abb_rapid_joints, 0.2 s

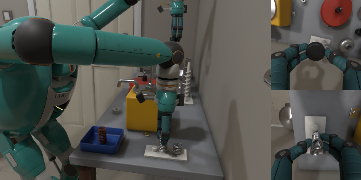R joints 114 57 -87 78 99 -82 -57, 604 -193 52, 0 -1 -100, -21 98 -1, 17, tips 0 -16 145, 12 18 146, -12 18 146. L joints 156 65 -115 75 -53 95 142, 555 239 303, 0 0 -100, -32 95 0, 34, tips 0 26 145, 12 -25 146, -12 -25 146. Torso joints 385. Camera 690 -731 368, -29 91 -31, 95 31 1
T_ROB_R: MoveAbsJ [114.4,57.1,-86.5,77.8,99.3,-82.3,-57.4], vmax, fine, tool0;
T_ROB_R: g_MoveTo 16.7;
T_ROB_R: Set_thumb [0.0,-16.1,144.8];
T_ROB_R: Set_index [11.5,17.7,146.5];
T_ROB_R: Set_middle [-11.5,17.7,146.4];
T_ROB_L: MoveAbsJ [156.0,65.2,-114.6,74.7,-53.3,95.2,141.9], vmax, fine, tool0;
T_ROB_L: g_MoveTo 33.8;
T_ROB_L: Set_thumb [0.0,26.3,144.8];
T_ROB_L: Set_index [11.5,-24.5,146.0];
T_ROB_L: Set_middle [-11.5,-24.6,146.1];
Set_torso [384.7];

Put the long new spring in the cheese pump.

T_ROB_R: MoveAbsJ [115.7,57.5,-85.8,77.7,100.0,-84.1,-57.1], vmax, fine, tool0;
T_ROB_R: g_MoveTo 1.9;
T_ROB_R: Set_thumb [0.0,-5.2,140.5];
T_ROB_R: Set_index [11.5,8.8,143.5];
T_ROB_R: Set_middle [-11.5,8.8,143.5];
T_ROB_L: MoveAbsJ [156.0,65.3,-114.6,74.7,-53.3,95.2,142.0], vmax, fine, tool0;
T_ROB_L: g_MoveTo 19.0;
T_ROB_L: Set_thumb [0.0,3.3,136.7];
T_ROB_L: Set_index [11.5,-6.9,140.7];
T_ROB_L: Set_middle [-11.5,-5.7,140.1];
